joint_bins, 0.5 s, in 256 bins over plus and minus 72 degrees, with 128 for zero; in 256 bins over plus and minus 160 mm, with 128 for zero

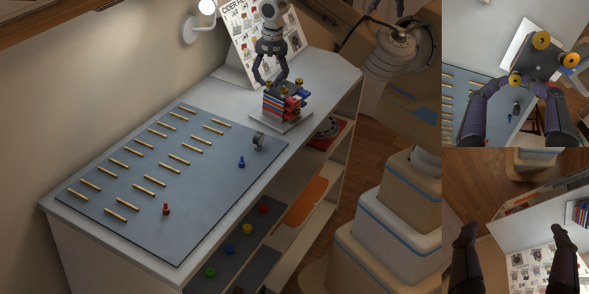R joints 132 10 -115 96 -69 38 84, 387 -134 267, 0 0 -100, 0 100 0, 126, tips 0 -74 146, 0 74 147. L joints 117 22 -131 91 -58 23 -157, 441 253 132, 0 0 -100, -69 -73 0, 19, tips 0 18 146, 0 -18 146. Torso joints 502. Base. Camera -550 1035 871, 67 -41 -62, -53 -85 0

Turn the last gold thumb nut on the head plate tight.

128 128 128 128 128 128 128 255 128 128 128 128 128 128 123 131 137 126 119 124 176 56 128 133 129 128 123 129 128 128 128 128
